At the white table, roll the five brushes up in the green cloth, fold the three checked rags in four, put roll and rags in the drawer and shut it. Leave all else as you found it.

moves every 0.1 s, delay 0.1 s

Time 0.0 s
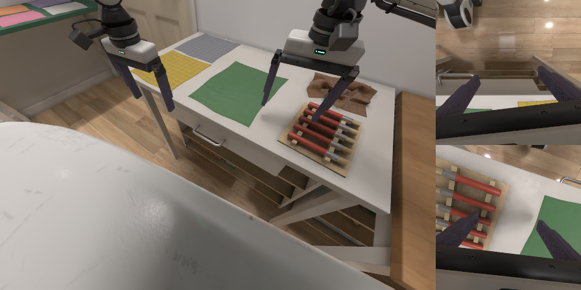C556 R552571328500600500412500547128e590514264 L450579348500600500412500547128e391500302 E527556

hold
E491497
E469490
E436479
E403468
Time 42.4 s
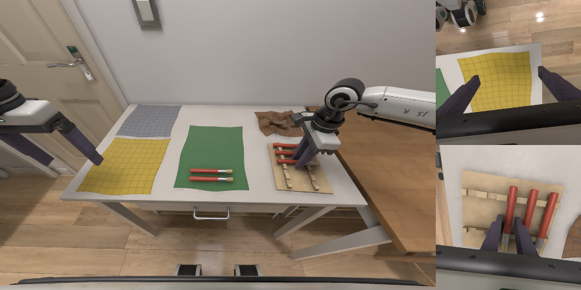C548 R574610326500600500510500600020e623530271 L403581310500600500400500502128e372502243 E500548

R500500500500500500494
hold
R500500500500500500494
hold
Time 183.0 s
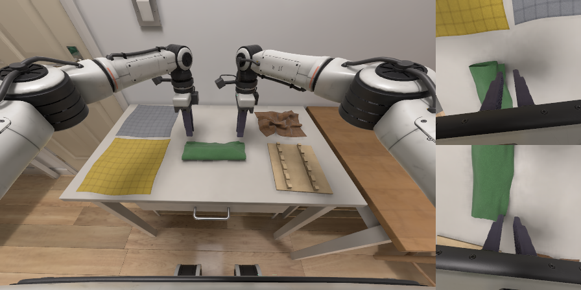C548 R524602358500599489503511599022e566529302 L474602359499599490503510599022e433530304 E500548

R500500499500500500540 L499499499500500500538
R499499499501500500540 L497498499
R496498497502500500540 L490496497502500499500
R493497495502500500540 L484493495503500499500
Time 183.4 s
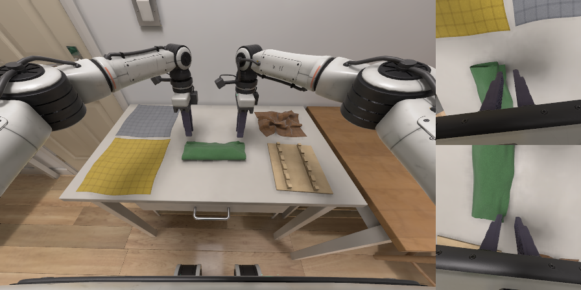C548 R524601357500600491503509600049e567529302 L472601359500600491503509600023e429529303 E500548

R490495493502500500534 L478490493504500500500
R488494492503500500500 L475489492504500500500
R487494491503500500500e504490498 L474489490504500499500e464489487
R485495490503500500500e501491499 L474489490503500497500
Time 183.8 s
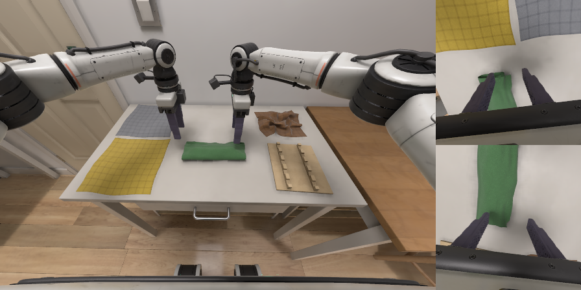C548 R519599354500600494503506600083e569527302 L463597356500600497503503600060e417527301 E500548

R481497488502500500500e497493499 L477491487502500495500
R477499487502500501500 L480493486501500493500
R474501486 L482495484500500490500
R473501486501500500500 L484496484500500489500
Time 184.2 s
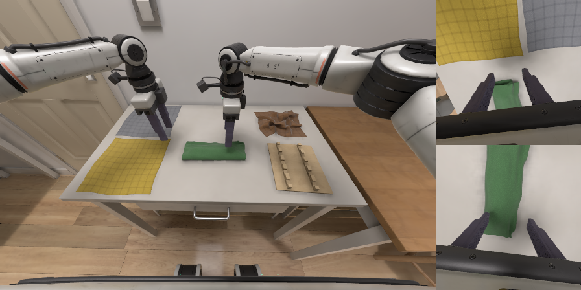C548 R509598348500600498503502600083e567523301 L452593349511599500503500600060e397525291 E500548

R474502487502500500500 L485497484499500489500
R478503489 L487498485499500490500
R485507492 L490499489499500492500
R491511495500500500500 L492500492500500494500
